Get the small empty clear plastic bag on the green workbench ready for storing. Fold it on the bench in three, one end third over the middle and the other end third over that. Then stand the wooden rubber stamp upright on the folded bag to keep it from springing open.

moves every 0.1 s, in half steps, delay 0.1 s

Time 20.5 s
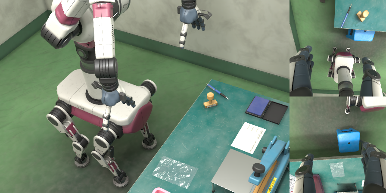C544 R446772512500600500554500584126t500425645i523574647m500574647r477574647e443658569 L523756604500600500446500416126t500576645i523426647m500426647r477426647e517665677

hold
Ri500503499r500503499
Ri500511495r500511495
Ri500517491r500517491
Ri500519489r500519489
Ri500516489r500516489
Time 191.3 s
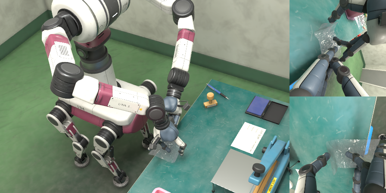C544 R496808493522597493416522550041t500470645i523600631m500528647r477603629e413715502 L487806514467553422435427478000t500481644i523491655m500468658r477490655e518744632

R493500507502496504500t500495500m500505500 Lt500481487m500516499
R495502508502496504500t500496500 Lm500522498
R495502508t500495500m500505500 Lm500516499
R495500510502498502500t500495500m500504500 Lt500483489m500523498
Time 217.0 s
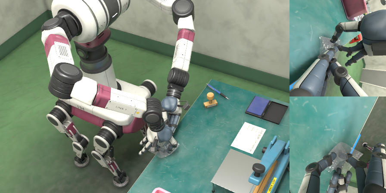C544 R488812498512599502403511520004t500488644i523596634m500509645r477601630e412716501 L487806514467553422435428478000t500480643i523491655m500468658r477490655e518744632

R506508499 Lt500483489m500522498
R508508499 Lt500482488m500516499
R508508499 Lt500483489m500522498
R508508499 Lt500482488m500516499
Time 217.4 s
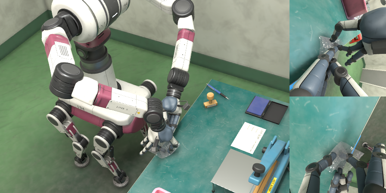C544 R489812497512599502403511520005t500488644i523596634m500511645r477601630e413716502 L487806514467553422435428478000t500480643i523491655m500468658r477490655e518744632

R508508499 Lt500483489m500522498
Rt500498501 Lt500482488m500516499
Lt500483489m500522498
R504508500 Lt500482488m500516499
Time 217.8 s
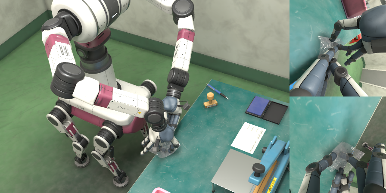C544 R489812497512599502403511520005t500488644i523596634m500511645r477601630e413716502 L487806514467553422435428478000t500480643i523491655m500468658r477490655e518744632

Lt500483489m500522498
Lt500482488m500516499
Lt500483489m500522498
Lt500482488m500516499
Lt500483489m500522498
Lt500482488m500516499
Lt500483489m500522498
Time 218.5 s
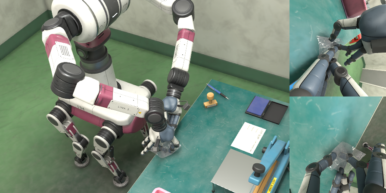C544 R490812498512599502403511520004t500488644i523596634m500510645r477601630e414716502 L487806514467553422435428478000t500480643i523491655m500468658r477490655e518744632

Lt500482488m500516499
Lt500483489m500522498
Lt500482488m500516499
Lt500483489m500522498
Lt500482488m500516499
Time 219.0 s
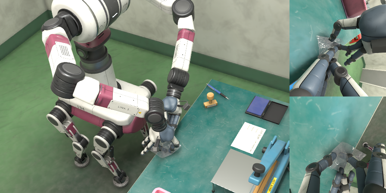C544 R490812498512599502403511520004t500488644i523596634m500510645r477601630e414716502 L487806514467553422435427478000t500480643i523491655m500468658r477490655e518744632

Lt500483489m500522498
Lt500482488m500516499
Lt500483489m500522498
Lt500482488m500516499
Lt500483489m500522498
Lt500482488m500516499
Lt500483489m500522498
Lt500482488m500516499
Lt500483489m500522498
Lt500482488m500516499
Lt500483489m500522498
Lt500482488m500516499
Lt500483489m500522498
Lt500482488m500516499
Lt500483489m500522498
Lt500482488m500516499
Lt500483489m500522498
Lt500482488m500516499
Lt500483489m500522498
Lt500482488m500516499
Lt500483489m500522498
Lt500482488m500516499
Lt500483489m500522498
R500506500502502504500 Lt500482488m500516499
R498506500503506506500 Lt500483489m500522498
R498504502503510508500 Lt500482488m500516499
R496504502503510510500i500505496 Lt500483489m500522498
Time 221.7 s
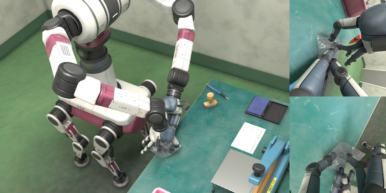C544 R489812498509599503403508523005t500487644i523596634m500510645r477601630e414716502 L487806514467553422435427478000t500480643i523491655m500468658r477490655e518744632

R496504502503508510500t500498500m500503501 Lt500482488m500516499
R496504502503508510500m500503501r500501499 Lt500483489m500522498
R496504502503510510500t500493500i500503497m500508501 Lt500482488m500516499
R496502504503510510500t500498500i500502498m500503501 Lt500483489m500522498
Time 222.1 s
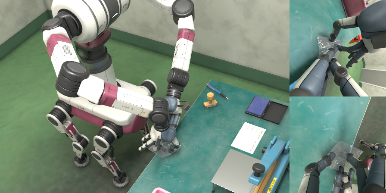C544 R489812498503600505404501529010t500484645i523601631m500512646r477601630e417716503 L487806514467553422435427478000t500480643i523491655m500468658r477490655e518744632

R494502503503508510500t500492500i500502498m500508500r500502498 Lt500482488m500516499
R496502502503508510500t500496500i500504497m500502500 Lt500483489m500522498
R496502502503510512500t500491500m500506500 Lt500482488m500516499
R496502502503510510500t500492500i500502498 Lt500483489m500522498
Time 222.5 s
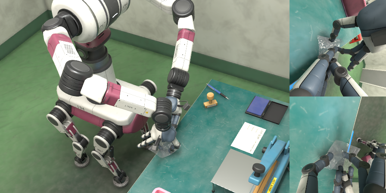C544 R488812499496600507406494535022t500479644i523602630m500519647r477601631e420716504 L487806514467553422435427478000t500480643i523491655m500468658r477490655e518744632

R496502500501506508500t500492501m500504500 Lt500482488m500516499
Lt500483489m500522498
Lt500482488m500516499
R502504498500502500500 Lt500483489m500522498
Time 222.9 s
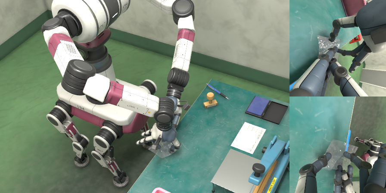C544 R487811499492599509408489538031t500474644i523603629m500523647r477601631e422716505 L487806514467553422435427478000t500480643i523491655m500468658r477490655e518744632

Lt500482488m500516499
Rt500497501 Lt500483489m500522498
Lt500482488m500516499
R500504498t500497502 Lt500483489m500522498
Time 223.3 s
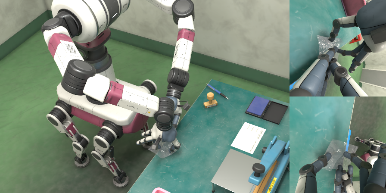C544 R487811499492599509408490538031t500474644i523603629m500523647r477601631e422716505 L487806514467553422435427478000t500480643i523491655m500468658r477490655e518744632

Rt500498502 Lt500482488m500516499
Lt500483489m500522498
Lt500482488m500516499
Rt500498501 Lt500483489m500522498
Lt500482488m500516499
Lt500483489m500522498
Lt500482488m500516499
Rt500498501 Lt500483489m500522498
Lt500482488m500516499
Rt500499500 Lt500483489m500522498
Lt500482488m500516499
Lt500483489m500522498
Lt500482488m500516499
Lt500483489m500522498
R498506500 Lt500482488m500516499
Lt500483489m500522498
R498506502 Lt500482488m500516499
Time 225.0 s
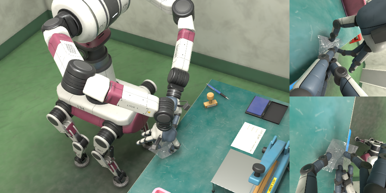C544 R487811499493599509408490538031t500475645i523603629m500523647r477601631e422716505 L487806514467553422435427478000t500480643i523491655m500468658r477490655e518744632

R498504504 Lt500483489m500522498
Lt500482488m500516499
R498506504 Lt500483489m500522498
R498506504t500501500 Lt500482488m500516499
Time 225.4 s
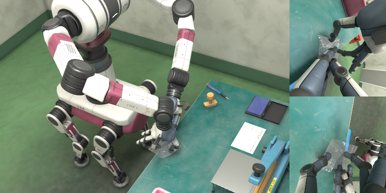C544 R487811500493599508408490539031t500474645i523603629m500523647r477601631e422716505 L487806514467553422435427478000t500480643i523491655m500468658r477490655e518744632

R498506504 Lt500483489m500522498
R496506504 Lt500482488m500516499
R496504504t500502500 Lt500483489m500522498
Lt500482488m500516499
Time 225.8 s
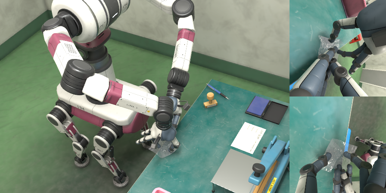C544 R487811500493599508408490539032t500474645i523603629m500523647r477601631e422715505 L487806514467553422435427478000t500480643i523491655m500468658r477490655e518744632

Lt500483489m500522498
Rt500502500 Lt500482488m500516499
Lt500483489m500522498
Lt500482488m500516499
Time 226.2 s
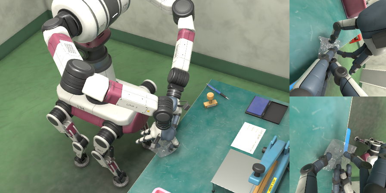C544 R486811501493599508408490539030t500475645i523603629m500523647r477601631e421715505 L487806514467553422435427478000t500480643i523491655m500468658r477490655e518744632

Lt500483489m500522498
Lt500482488m500516499
Lt500483489m500522498
Lt500482488m500516499
Lt500483489m500522498
Lt500482488m500516499
Lt500483489m500522498
Lt500482488m500516499
Lt500483489m500522498
Lt500482488m500516499
Rt500499500 Lt500483489m500522498
Lt500482488m500516499
Lt500483489m500522498
Lt500482488m500516499
Lt500483489m500522498
Lt500482488m500516499
Lt500483489m500522498
R500504498 Lt500482488m500516499
R502506498 L502506498502498500500t500483489m500522498
R504506498500498500500 L502506498502496500500t500482488m500516499
R504506496t500499501 L502506498500494500500t500483489m500522498
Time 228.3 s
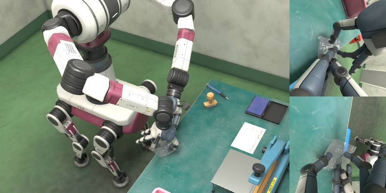C544 R487811501493599509408490538029t500476644i523603629m500523647r477601631e422716505 L487806514468553422435428477000t500480643i523491655m500468658r477490655e518743631

R504504496500498502500 L504506498500494500500t500482488m500516499
R504504498500498502500 L504506496t500483489m500522498
R506504499500498500500t500496501 L504506496500496500500t500482488m500515499
R506504499500498500500 L502506498500494500500t500483489m500522498
